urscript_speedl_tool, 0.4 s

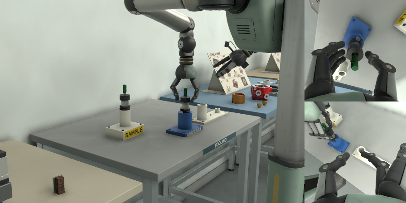R 316 268 1743, -74 67 3, 4 0 100, 28, tips 0 -23 144, 23 103 129, 0 22 146, -23 102 130. L 147 352 1613, 0 100 0, -97 -1 24, 51, tips 0 35 145, 23 -33 147, 0 -34 147, -23 -33 147. Base. Camera 1369, 0 22 97, 100 0 0

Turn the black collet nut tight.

speedl(in_tool([0.000, 0.000, 0.000, 0.00, 0.00, 0.00]), a=5) # right
rq_move(199) # right
set_thumb([0.000, 0.000, 0.000]) # right
set_index([0.000, 0.000, 0.000]) # right
set_middle([0.000, 0.000, 0.000]) # right
set_ring([0.000, 0.000, 0.000]) # right
speedl(in_tool([0.002, 0.000, 0.001, 0.00, 0.01, -2.10]), a=5) # left
rq_move(165) # left
set_thumb([0.000, -0.012, 0.000]) # left
set_index([0.000, 0.009, 0.000]) # left
set_middle([0.000, 0.011, 0.000]) # left
set_ring([0.000, 0.009, 0.000]) # left
set_base([0.000, 0.000, 0.000])
